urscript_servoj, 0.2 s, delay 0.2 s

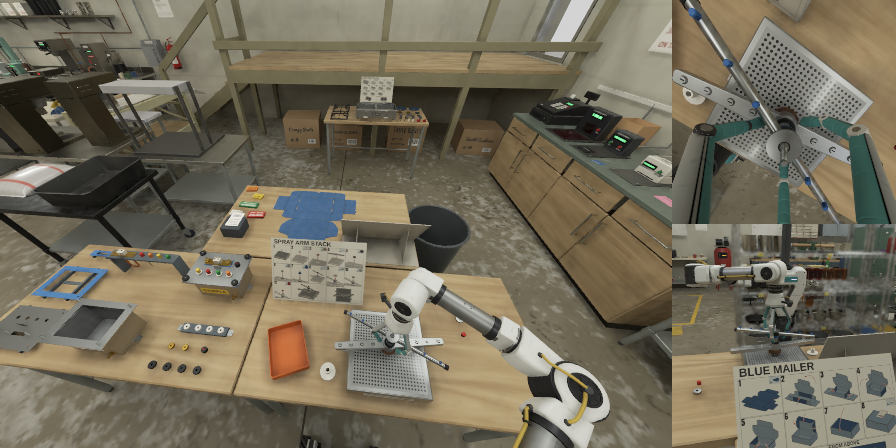R joints 108 48 -90 107 -81 95 -37, 489 -148 138, 0 0 -100, 10 -99 0, 59, tips 0 -36 200, 31 18 200, -31 18 199. Torso joints 252. Base. Camera 171 3 982, 72 9 -68, 13 -99 0
servoj([1.8894, 0.8362, -1.5766, 1.8621, -1.4095, 1.6647, -0.6387])
rq_move(169)
set_thumb([0.000, -0.036, 0.200])
set_index([0.031, 0.018, 0.200])
set_middle([-0.031, 0.018, 0.199])
set_torso([0.252])
set_base([0.000, 0.000, 0.0000])

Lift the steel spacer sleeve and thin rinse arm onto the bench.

rq_move(192)
set_thumb([0.000, -0.028, 0.200])
set_index([0.023, 0.013, 0.200])
set_middle([-0.025, 0.015, 0.199])
set_base([0.000, 0.000, 0.0001])
